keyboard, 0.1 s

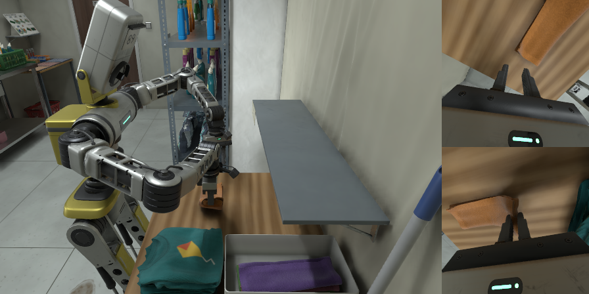R -41 639 853, 0 100 8, -1 8 -100, 11. L -14 615 1090, 5 99 -16, -95 0 -32, 30. Base. Camera 1559, 0 45 89, 100 1 0

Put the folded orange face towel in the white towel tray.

R> r8 w2 k1 x4
